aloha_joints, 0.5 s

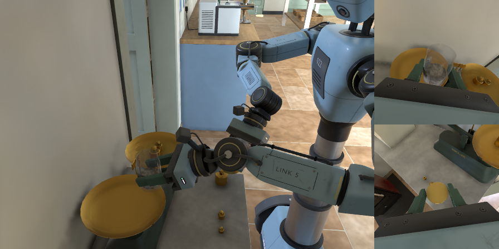R joints 82 -14 -98 86 -137 58 -116, 386 279 142, 45 55 -70, 78 -62 0, 53. L joints 48 75 -51 100 46 -28 -144, 592 441 230, 92 -9 -38, -10 -99 -2, 55. Torso joints 331. Camera 448 931 670, 9 -85 -53, -100 -10 -1
[0.846, 1.301, -0.883, 1.752, 0.802, -0.496, -2.514, 0.50, 1.431, -0.246, -1.702, 1.508, -2.399, 1.016, -2.030, 0.48, 0.331]

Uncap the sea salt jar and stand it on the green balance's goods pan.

[0.855, 1.127, -0.857, 1.508, 0.621, -0.521, -2.440, 0.41, 1.267, -0.333, -1.843, 1.335, -2.559, 0.901, -1.964, 0.40, 0.331]
